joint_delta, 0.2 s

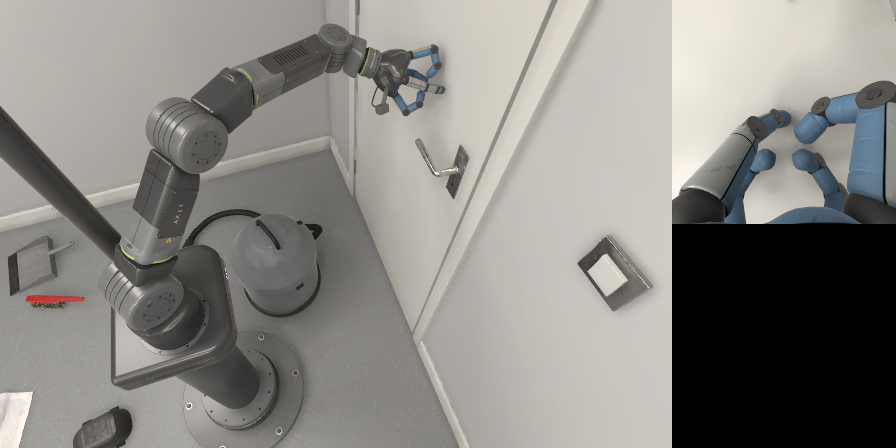R joints -32 35 1 65 106 -56 155, 728 209 1144, 85 -40 -33, 26 88 -39, 7, tips 0 0 147, 23 0 108, 0 23 108, -23 0 108. Camera 306 -423 1719, 14 53 -84, 95 -30 -3

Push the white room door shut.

R510531503452508505482499t500500500i500500500m500500500r500500501
